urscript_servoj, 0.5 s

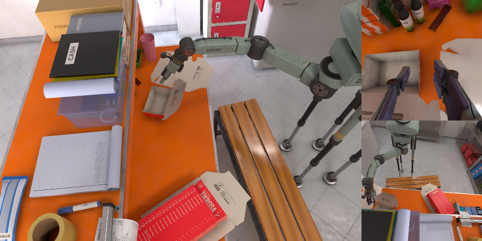R joints 47 91 -76 59 77 -70 -148, 982 -206 119, 55 1 -83, -29 -94 -20, 45. Torso joints 576. Camera 862 752 1230, 3 -52 -85, -100 4 -6
servoj([0.8286, 1.5875, -1.3217, 1.0352, 1.3483, -1.2191, -2.5865])
rq_move(159)
set_torso([0.576])

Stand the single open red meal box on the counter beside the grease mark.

servoj([0.8235, 1.5763, -1.3272, 1.0293, 1.3337, -1.2026, -2.5903])
rq_move(183)
